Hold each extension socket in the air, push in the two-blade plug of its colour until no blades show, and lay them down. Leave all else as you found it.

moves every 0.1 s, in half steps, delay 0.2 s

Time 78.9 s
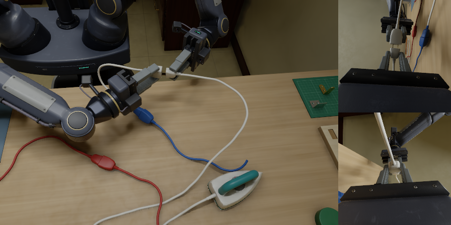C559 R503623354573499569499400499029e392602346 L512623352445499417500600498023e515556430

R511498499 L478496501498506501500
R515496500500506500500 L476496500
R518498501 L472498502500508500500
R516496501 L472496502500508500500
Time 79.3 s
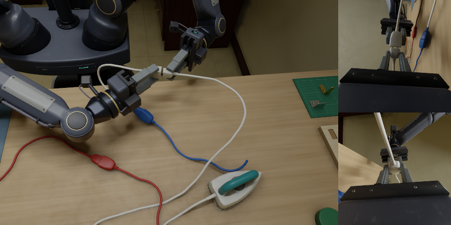C559 R504623354573499568500400499029e392602346 L511623352445499416500600498023e515556430

hold
R514496502 L476496500
R512498503 L478496501
R506498504500504500500 L485496500498506501500
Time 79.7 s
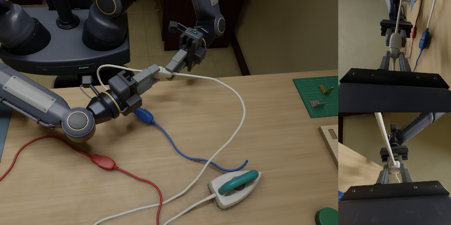C559 R504623354573499568500400499029e392602346 L511623352445499416501600499023e515556430

R500496504500502500500 L489496501498504501500
R497496503500500500500 L496496500498502501500
R493498503 L501496502498500501500
R493498503500498500500 L503496501
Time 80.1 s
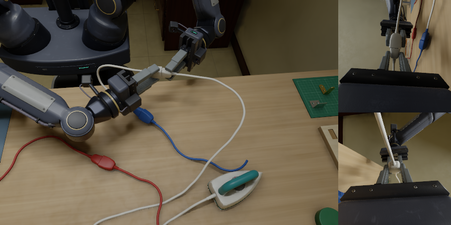C559 R504623354573500568500400500029e392601346 L511623352444499417500600498023e515556430

hold
L504498500
hold
hold
R495498504 L503498501
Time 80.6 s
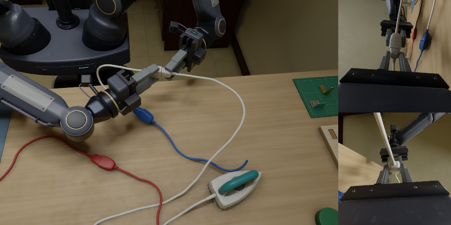C559 R503622354573500568500400500029e392601346 L510623352444498418500600498023e515556430

R497498503 L501498502500498500522
R497498503500500500500
hold
hold
L498498501
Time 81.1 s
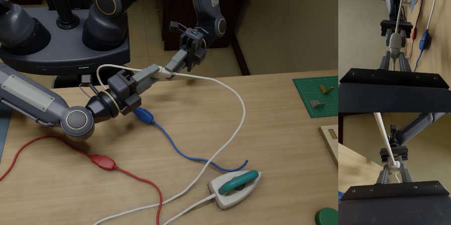C559 R503623354573500568500400500029e391601346 L511623352444498417500600498031e515556430

R498498501
L499498503
L506498508
L515498519
L528498531502500499500
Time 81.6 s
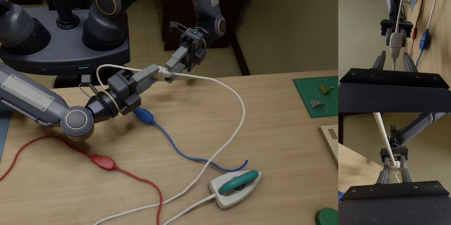C559 R503623354573500568500400500029e392601346 L511623352444498417500600498045e515556430

R498500501496500500500 L538498540504500498500
R496504500487500501500 L535498534510500498500
R494508496479502503500 L527500525519500498500
R492512493474504505500 L515498513528500498500
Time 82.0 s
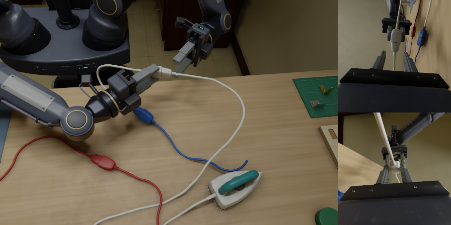C559 R503623354573502568500400502029e392600346 L518623359444501417500600500045e515556432

R491516491468506508500 L509500505534500498500
R490516492464506508500 L506500504536502497500
R491516489462506508500 L506500504536502497500
R491518489464504508500 L506498504538500496500
